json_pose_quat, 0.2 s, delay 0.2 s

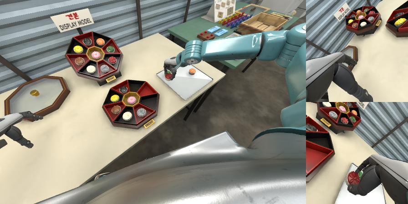R 539 -260 89, 1 0 -100, 98 18 1, 26, tips 15 18 124, 15 74 125, 7 44 63. L 407 391 102, 0 0 -100, -100 5 0, 96, tips 15 12 123, 21 -105 124, 4 -105 125. Base. Head -19 57. Camera 124 -22 528, 51 -17 -84, -32 -95 0
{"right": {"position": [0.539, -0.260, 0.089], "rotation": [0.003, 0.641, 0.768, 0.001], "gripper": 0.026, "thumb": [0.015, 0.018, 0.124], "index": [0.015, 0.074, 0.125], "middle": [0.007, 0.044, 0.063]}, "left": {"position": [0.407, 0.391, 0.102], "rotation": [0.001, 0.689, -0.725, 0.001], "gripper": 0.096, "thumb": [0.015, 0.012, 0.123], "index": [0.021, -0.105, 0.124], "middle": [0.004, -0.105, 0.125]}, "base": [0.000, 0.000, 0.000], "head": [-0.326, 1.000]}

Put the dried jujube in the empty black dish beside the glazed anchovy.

{"right": {"position": [0.483, -0.177, 0.086], "rotation": [0.001, 0.518, 0.855, -0.001], "gripper": 0.010, "thumb": [0.016, 0.028, 0.123], "index": [0.016, 0.064, 0.124]}, "left": {"middle": [0.004, -0.106, 0.125]}, "head": [-0.323, 1.000]}
